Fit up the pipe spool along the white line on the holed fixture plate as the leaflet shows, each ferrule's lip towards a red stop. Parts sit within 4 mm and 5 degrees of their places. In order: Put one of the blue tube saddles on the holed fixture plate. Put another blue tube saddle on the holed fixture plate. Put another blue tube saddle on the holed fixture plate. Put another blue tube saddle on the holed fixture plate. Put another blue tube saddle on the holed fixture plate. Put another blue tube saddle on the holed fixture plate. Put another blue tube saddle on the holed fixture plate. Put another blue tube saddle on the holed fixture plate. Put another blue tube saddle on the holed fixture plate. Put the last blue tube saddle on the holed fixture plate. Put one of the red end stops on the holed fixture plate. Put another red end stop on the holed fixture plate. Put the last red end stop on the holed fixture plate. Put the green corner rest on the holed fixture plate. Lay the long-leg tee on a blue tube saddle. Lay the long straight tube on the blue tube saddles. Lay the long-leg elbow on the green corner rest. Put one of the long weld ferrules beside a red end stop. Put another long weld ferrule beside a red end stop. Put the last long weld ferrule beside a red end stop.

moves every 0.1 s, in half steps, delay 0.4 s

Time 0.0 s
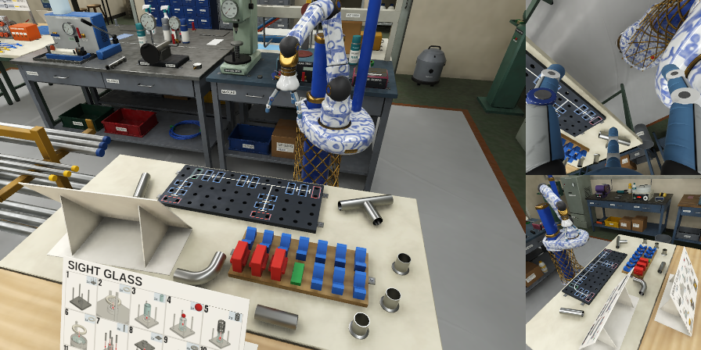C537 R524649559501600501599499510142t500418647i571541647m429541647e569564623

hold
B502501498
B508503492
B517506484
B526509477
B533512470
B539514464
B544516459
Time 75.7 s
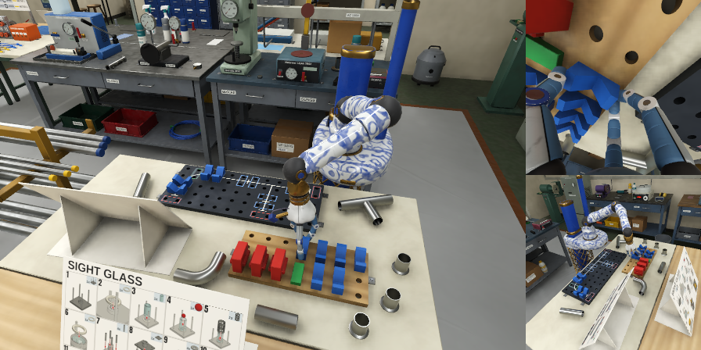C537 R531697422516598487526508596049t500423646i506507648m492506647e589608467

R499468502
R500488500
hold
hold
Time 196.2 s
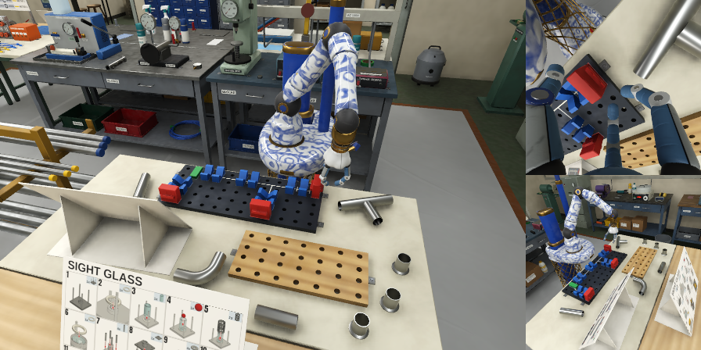C537 R564679473496599515510515402067t500418646i518511647m482510646e565575533

R565546484
R530552493
R509536496
hold
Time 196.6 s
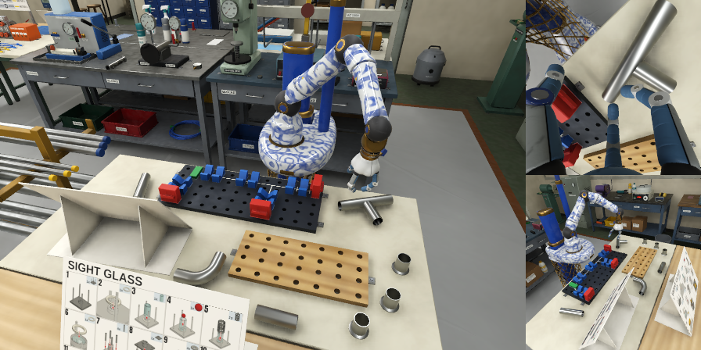C537 R587682467496599517515517403067t500418646i518511647m482510646e576585527

hold
hold
Rt500512502i511506500m489507500
Rt500521504
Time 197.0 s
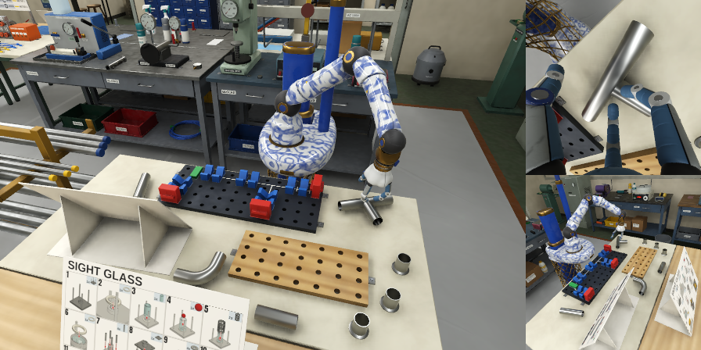C537 R593691465496599517516517403067t500418646i518511647m482510646e579589525

Rt500521503i511506500m489507500
Rt500519501i512507500m488507500
Rt500515499
Rt500513497
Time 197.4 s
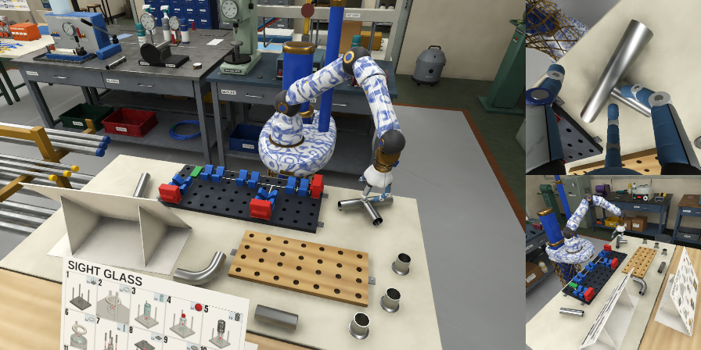C537 R593691465497599517516517403069t500425648i523513647m477513646e579589525

Rt500510497
hold
Ri501500500
hold
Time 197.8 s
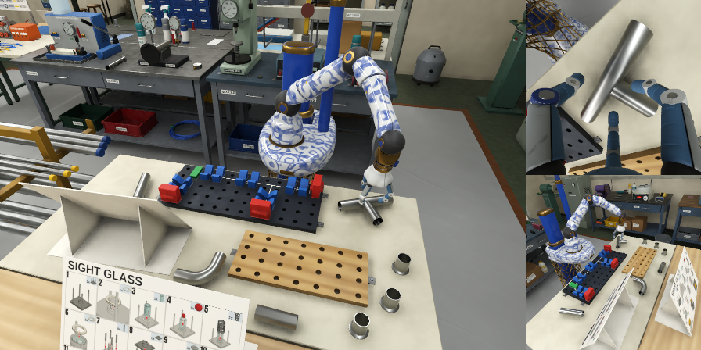C537 R593691465497599517516517403072t500449649i535521647m464521646e579589525

hold
R499508502503500499500
R496516503
R496524503
R498528504
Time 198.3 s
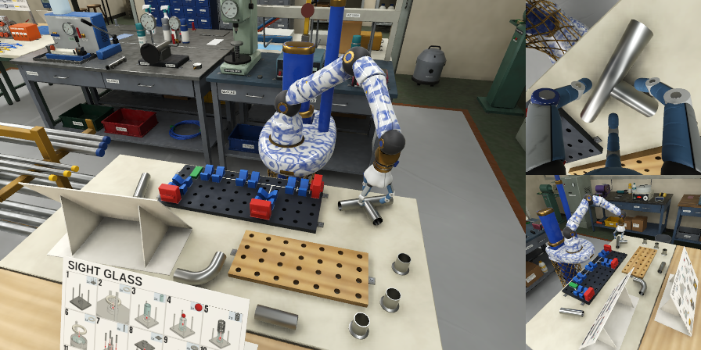C537 R593691465497599517516517403070t500457647i537521647m463521646e579589525

R500530504
R498528504e513516497
R498522504e512514499
R501516503e505508498
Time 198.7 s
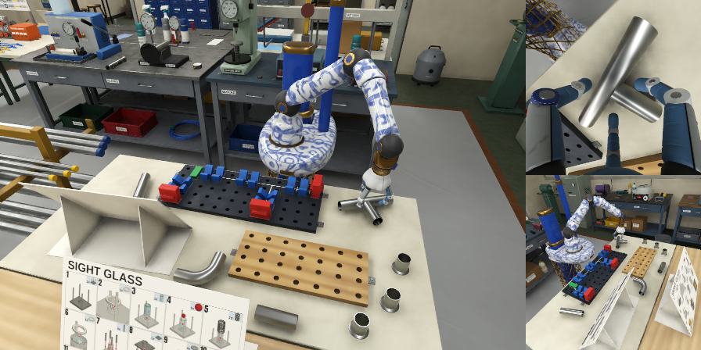C537 R592695466497598518516518403070t500457647i537521647m463521646e579591523

R499510502
hold
R500500500
hold
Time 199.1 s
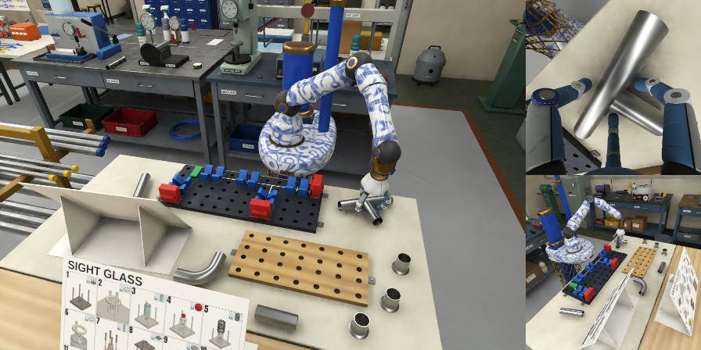C537 R592700467497598518516518403070t500457647i537521647m463521646e581594523

Rt500511500i491495500m509495500
Rt500515502i490494501m510494502
Rt500515501i490494501m510494501
Rt500515501i489494500m511494500
Rt500517499i489493499m512493499
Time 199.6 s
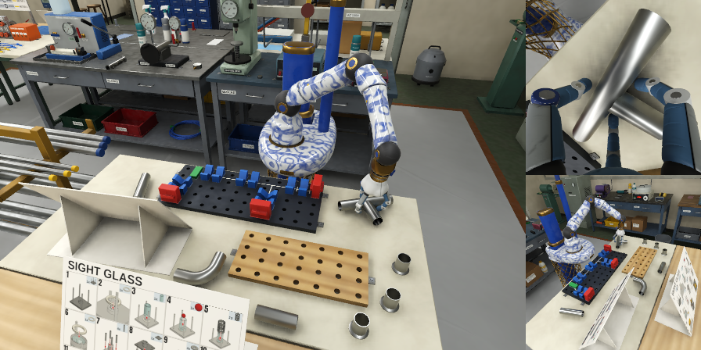C537 R592701467497598518516518403066t500459647i536520647m465521646e581594522

Rt500519497i489491498m511491498
Rt500519496i491490498m509489498
R500500500t500517496i493489498m508488497
Rm507487497
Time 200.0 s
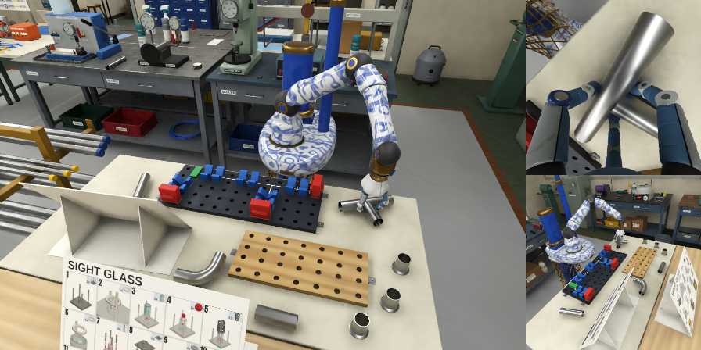C537 R592701467497598518516518403045t500470650i525518648m475518648e581594522

Ri494488497
hold
hold
R500496500
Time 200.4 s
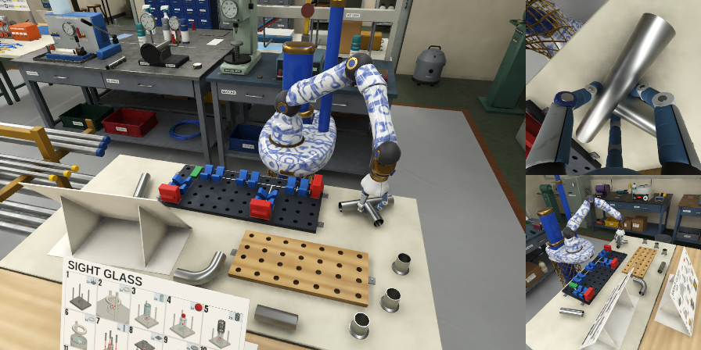C537 R592701467497598518516518403043t500471651i524518650m476518649e581594522

R500490500
R500478500
R499466502
R499462502
R500464500
R501476498
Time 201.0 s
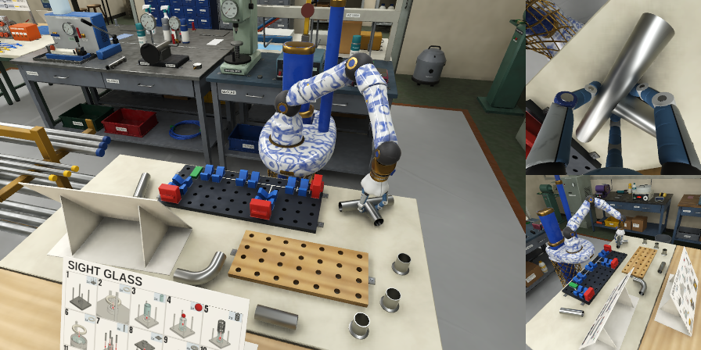C537 R592700467497598518516518403043t500471652i524518650m476518649e581593523

R498488499
hold
hold
R489472503500502500500
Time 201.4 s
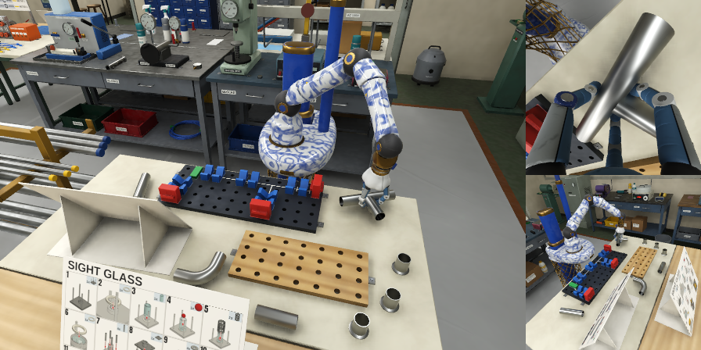C537 R592693467497598518516518403043t500471652i524518650m476518649e579590525

R475446510500504500500
R451430517500508500500
R429432524500512500500e458448534
R411440528500514500500
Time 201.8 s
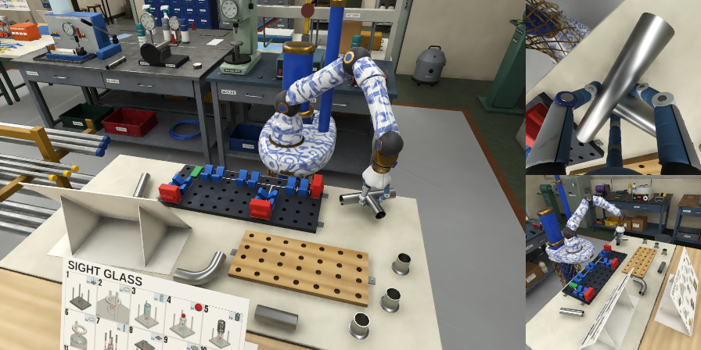C537 R592692467497598518516518403043t500471652i524518650m476518649e578588525

R402452533500514500500
R397464535502514501500
R392470535502516501500
R392478535501516503500e442464526
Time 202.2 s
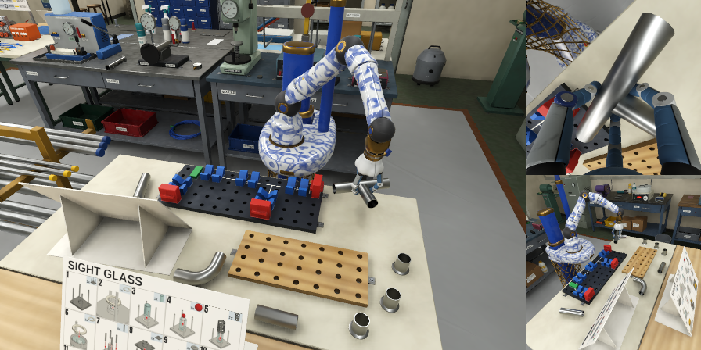C537 R581678471499598518510518402043t500471652i524518650m476518649e568577532

R391484536501516503500e444470525
R391490536500516500500e443474523
R390494535500516500500e441478519
R390500535502516501500
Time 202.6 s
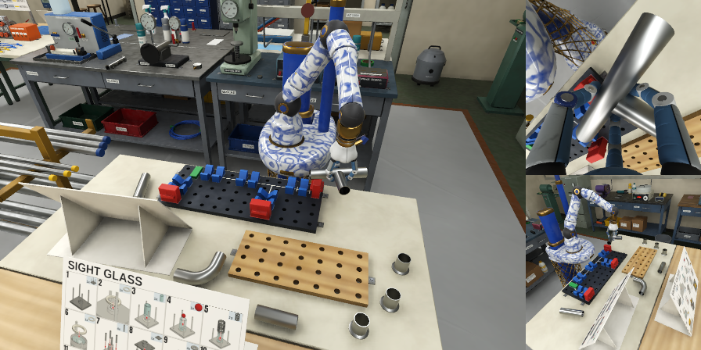C537 R559671478501598518499518402043t500471652i524518650m476518649e555568538

R391506536501514503500
R392516535501514503500
R395526534501514503500
R408546529501512503500
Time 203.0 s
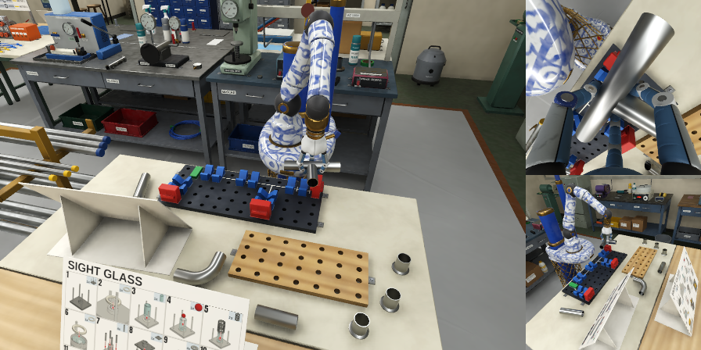C537 R536670486504598517488518402043t500471652i524518650m476518649e542563542

R425562522501510503500
R455570513e529532423
R483564502e523530433
R497538501e512518463
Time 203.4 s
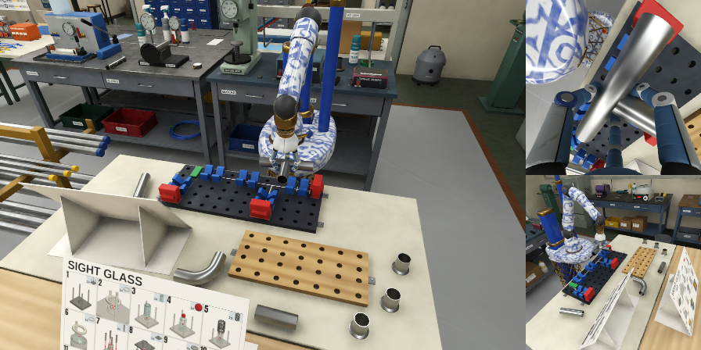C537 R514674493506598517477518404043t500471652i524518650m476518649e537563539

Re503506490
R500498500
hold
hold
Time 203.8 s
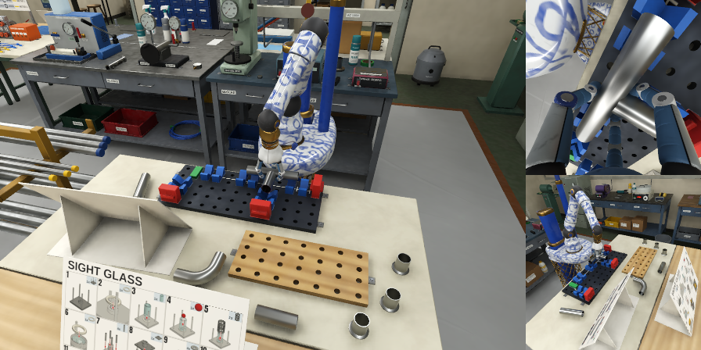C537 R507689495506598518474519405043t500471652i524518650m476518649e542568526

hold
R498502499503500499500
R498506499
R498510499
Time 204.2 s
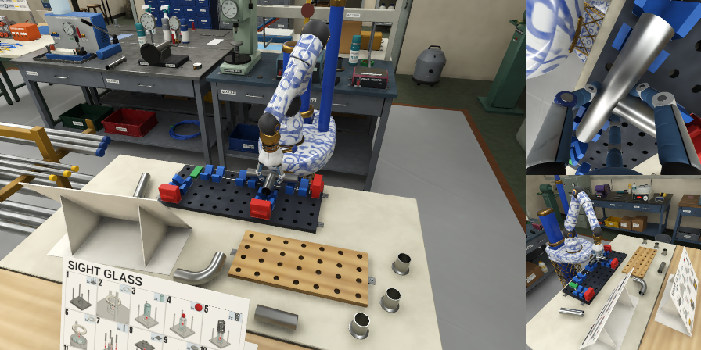C537 R507689495505598518474518405043t500471652i524518650m476518649e542568526

R499512502500500500500
R499510502
R500508500
hold
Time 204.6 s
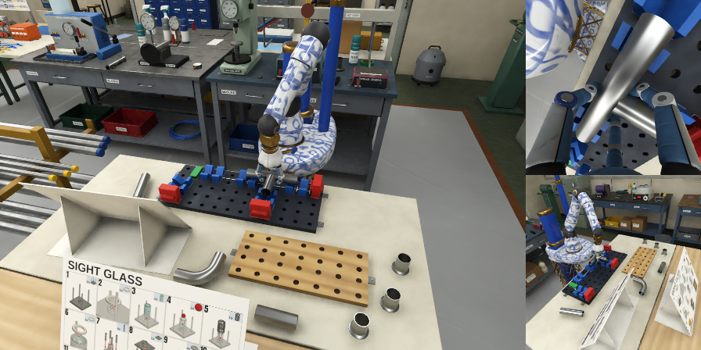C537 R507690495506598519474520405043t500471652i524518650m476518649e542570523

hold
R500498500
hold
Rt500499499i511506500m490505500
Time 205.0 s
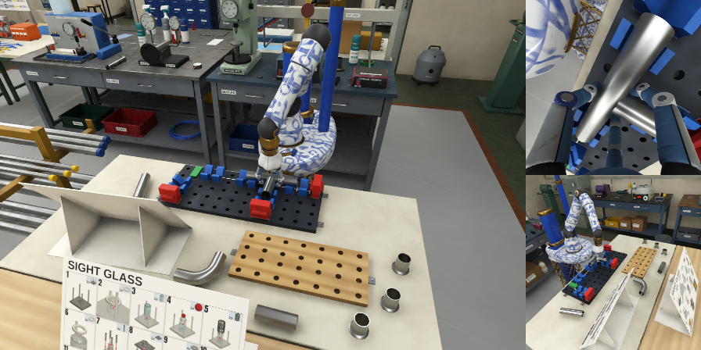C537 R507693495506598519474520406043t500471652i524518650m476518649e542571521

Rt500481499i513507500m487507500
Rt500480500i513507500m487507500
R500502500t500479499i510505499m488506499
R500502500t500484496i503500498m496500498
Ri500498498m500497498
Rt500496496i499497498
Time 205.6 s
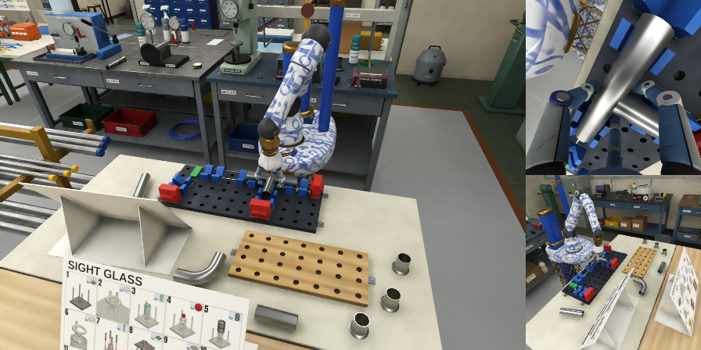C537 R507693495506598519474520405069t500456651i535524650m466523650e542570522

Rt500501499m501498499
hold
Rt500502500i500499500
hold
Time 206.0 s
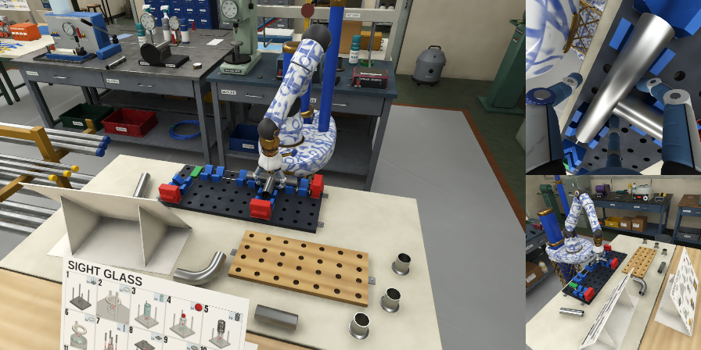C537 R507693495506598519474520405081t500441647i537523647m462523648e542571521

hold
R499472497
R494444495500502500500
R472434497499506502500
R444438496500512504500
R419452496499518506500
R400468498497522510500e484508478
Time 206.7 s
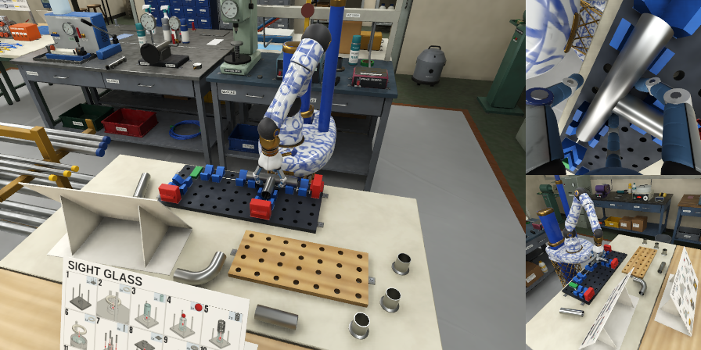C537 R507689495506598519474520405078t500444647i537521647m463522647e541568526

R392480501497526510500
R390486500497528510500
R390490500496528512500
R390492500495528513500
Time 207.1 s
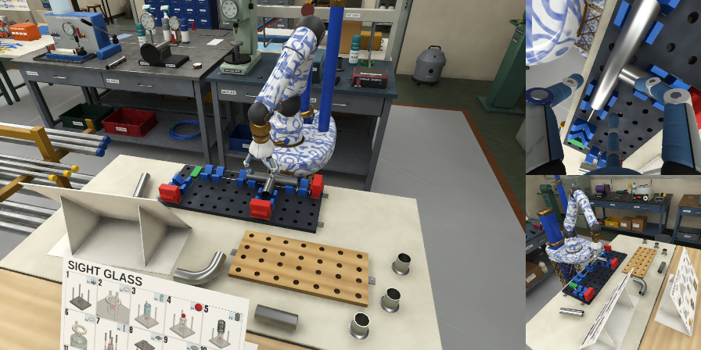C537 R494678494505598517464517408078t500444647i537521647m463522647e536566528

R392492501495528513500e462528451
R391494502495530511500e456530450
R391496502493532510500e447532455
R392498501492532512500
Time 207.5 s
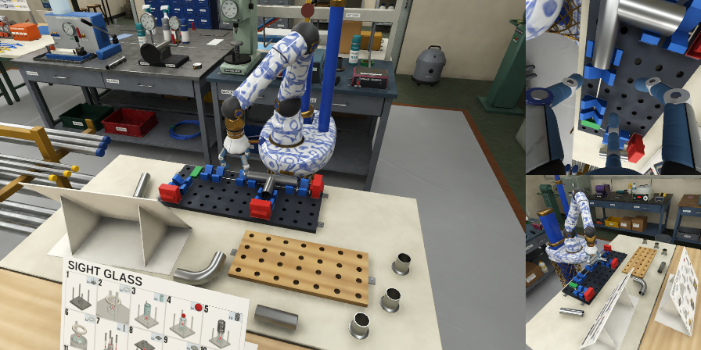C537 R470675494501599514445512417078t500444647i537521647m463522647e529571518

R392500501492532512500
R390500500492532512500
R390502500492532512500
R392504501491530509500e429544477
